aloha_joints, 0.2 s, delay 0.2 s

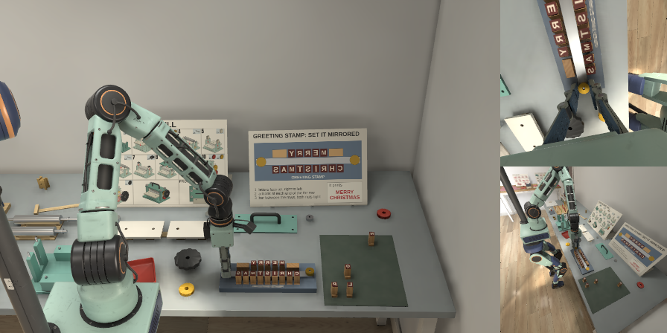R joints -7 44 -60 132 63 42 166, 285 -248 853, 0 -1 -100, -100 -8 0, 24. Torso joints 357. Base. Camera -854 -426 2015, 81 7 -58, 5 -100 -4
[-0.125, 0.765, -1.048, 2.295, 1.098, 0.737, 2.903, 0.18, 0.357, 0.000, 0.000, 0.000]

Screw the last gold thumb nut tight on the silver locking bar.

[-0.126, 0.762, -1.046, 2.299, 1.097, 0.734, 2.894, 0.29, 0.357, 0.000, 0.000, 0.000]
